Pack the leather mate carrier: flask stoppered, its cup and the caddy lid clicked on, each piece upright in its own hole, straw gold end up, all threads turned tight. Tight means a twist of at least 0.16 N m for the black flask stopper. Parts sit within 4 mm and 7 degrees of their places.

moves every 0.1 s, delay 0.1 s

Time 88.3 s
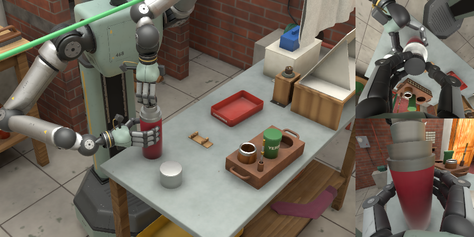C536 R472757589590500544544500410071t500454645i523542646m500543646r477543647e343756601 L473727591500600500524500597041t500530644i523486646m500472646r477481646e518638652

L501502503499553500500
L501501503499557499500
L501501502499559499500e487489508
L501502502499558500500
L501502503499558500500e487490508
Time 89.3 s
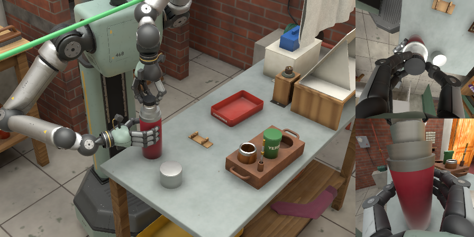C536 R472757589590500544544500410071t500454645i523542646m500543646r477543647e343756601 L473727591500600500577500436041t500530644i523486646m500472646r477481646e506627661

L501502501499559499500e491497502
L501502501499558500500e498501499
L501502501499558500500e500502498
L501502501499558499500e500502498
L500501501499558499500e500501497
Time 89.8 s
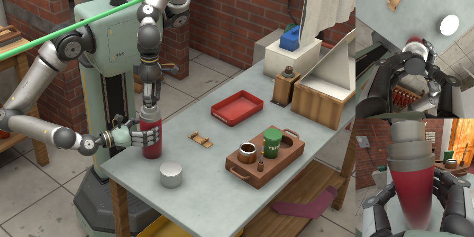C536 R472757589590500544544500410071t500454645i523542646m500542646r477542647e343757601 L474728591499600500469500405041t500530644i523486646m500472646r477481646e502626663

L500501501499558500500e500501497
L500502501499557500500e500501497
L500502501498558500500e501502497
L499502501498558500500e501502498
L499502502499559500500e500502498
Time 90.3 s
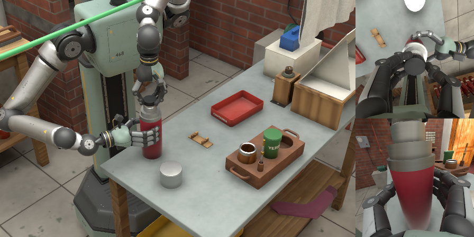C536 R472757589590500544544500410071t500454645i523542646m500542646r477542647e343756601 L474728590500600500404500472041t500530644i523486646m500472645r477481646e502626662

L499501502499556499500e500502498
L500501502499549500500e506503496
L500502502499540500500e508504495
L501502502499523500500
hold
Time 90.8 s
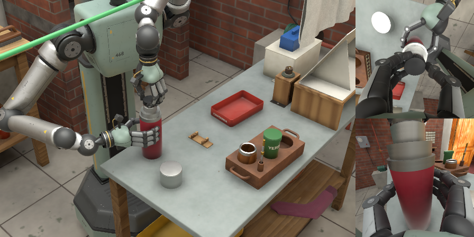C536 R472757589590500544544500410071t500454645i523542646m500542646r477542647e343756601 L473728590500600500424500565041t500530644i523486646m500472645r477481646e504627661

hold
L501501502t500481495i500508497m500510498r500511497
L501500502500498500500t500494498i500503499m500503499r500504499
L501500502500497500500t500501500i500499500m500499500r500499500
L501500502500497500500
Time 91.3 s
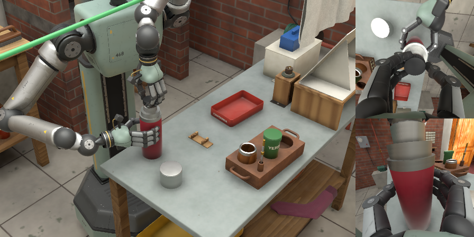C536 R472757589590500544544500410071t500454645i523542646m500542646r477542647e343757601 L473728590500600500425500566042t500531645i523486646m500471645r477480646e504627661

L501500502500497500500i500499500m500499500r500499500
L501500502500494500500t500501500i500499500m500499500
L501500502500482501500t500503500i500497500m500497500r500497500
L501500501501469501500t500507500i500490500m500493501r500491500
L501500501501456500500t500510500i500482500m500492501r500483500
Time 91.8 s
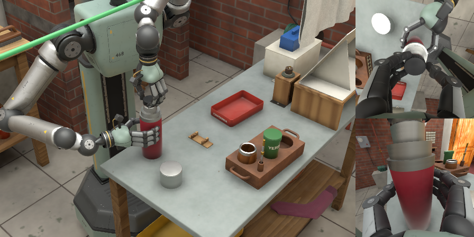C536 R472757589590500544544500410071t500454645i523542646m500542646r477542647e343757601 L473728590500600500416500554046t500533645i523484646m500469646r477478646e505627661

L501500502501448500500t500507500i500479499r500487500
L501499502500445500500t500502500i500487500m500498500r500493500
L501499502500444500500t500499500i500495500m500501500
L501499502500444500500t500497500m500502500
L501500502501444500500m500502500
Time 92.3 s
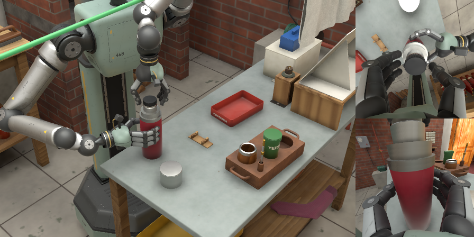C536 R472757589590500544544500410071t500454645i523542646m500542646r477542647e343756601 L474728591500600500407500464060t500540645i523464646m500462646r477464646e513632656

L501500502501445501500
L500500502501444501500e509511492
L500499503501444500500
L500499503501444500500
L500500502501444500500
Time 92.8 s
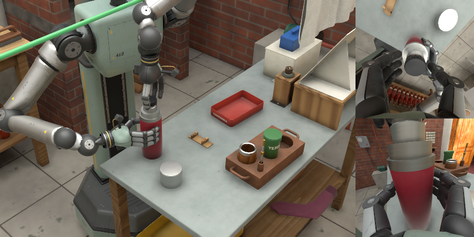C536 R472757589590500544544500410071t500454645i523542646m500542646r477542647e343757601 L474728591500600500497500400056t500538645i523464646m500464646r477464646e520640651

L500500502501444500500e503506494
L499499502501444500500e500502497
L499499503500444500500e499500499
L499500502500444500500e499502498
L500499501501444500500e497500500
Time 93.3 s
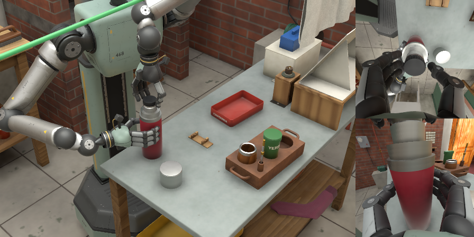C536 R472757589590500544544500410071t500454645i523542646m500542646r477542647e343756601 L473728591500600500579500439056t500538645i523464646m500464646r477464646e521642649

L499499501501445501500e499502498
L499499502501444501500e499500499
L500499501501444500500e499501498
L500499501500445500500e498500499
L499500501500445500500e498500500
